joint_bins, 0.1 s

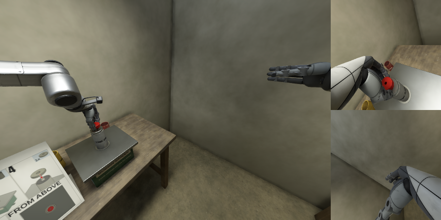R joints 21 65 45 117 -104 80 -80, 507 -415 1230, 67 73 -11, 72 -68 -13, 104, tips 9 -10 133, 25 112 135, 7 113 135, -11 113 131. L joints 119 80 -109 112 -100 66 -106, 585 289 985, -1 2 -100, -95 -30 0, 33, tips 14 -26 134, 25 -74 135, 7 -76 135, -11 -70 131. Torso joints 578. Base. Camera 144 -9 1303, 87 -7 -50, -8 -100 0

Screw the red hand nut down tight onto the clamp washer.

127 127 129 128 128 128 127 255 128 128 128 128 128 128 128 128 128 128 128 128 127 131 125 125 139 115 99 45 127 135 130 128 124 130 128 126 128 128 128 128 129 128 128 128
